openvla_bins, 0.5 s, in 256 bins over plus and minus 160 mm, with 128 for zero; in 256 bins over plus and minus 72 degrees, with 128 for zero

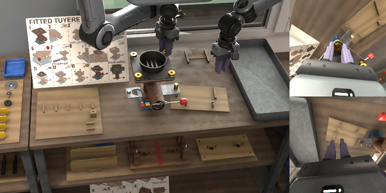R 303 -110 1686, -4 72 69, -91 26 -32, 18. L 85 -190 1746, -3 72 70, 61 57 -55, 26. Base. Camera 2075, 4 -72 -69

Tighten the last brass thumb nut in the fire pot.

128 128 128 128 128 128 48 128 128 128 126 172 170 112 128 128 128
